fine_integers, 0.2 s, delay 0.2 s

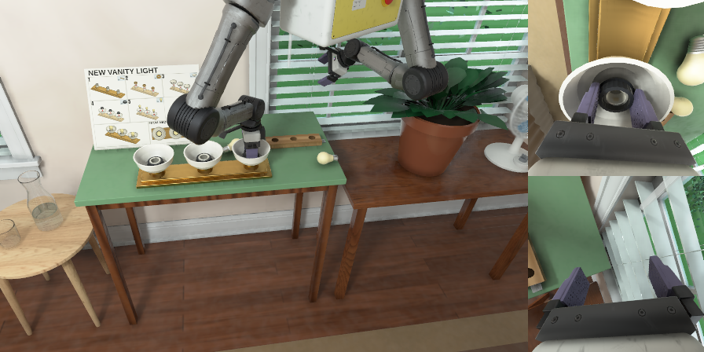R 268 -257 230, 72 19 -67, 64 -56 53, 94. L 167 182 84, 0 -1 -100, 86 -50 1, 49. Base. Camera -715 850 874, 60 -50 -63, -63 -78 2
26791,-25718,22976,23332,13415,11564,9400,16664,18214,8428,27167,15642,-2,4883,0,0,0

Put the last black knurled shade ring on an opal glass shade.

26790,-25753,22991,23330,13417,11561,9400,16698,18118,8228,30928,5178,-38,3900,-2,-7,0
